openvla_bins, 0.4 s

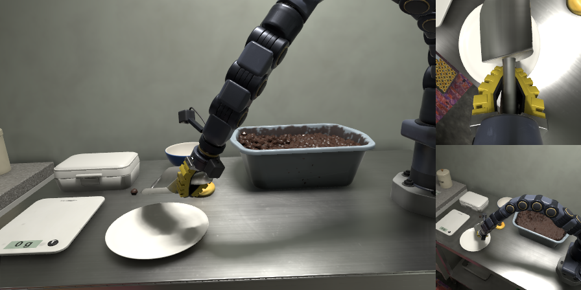R -53 82 546, -41 78 47, 81 7 59, 0. Camera 330, -4 -96 -28

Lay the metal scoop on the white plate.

120 152 97 125 123 142 0
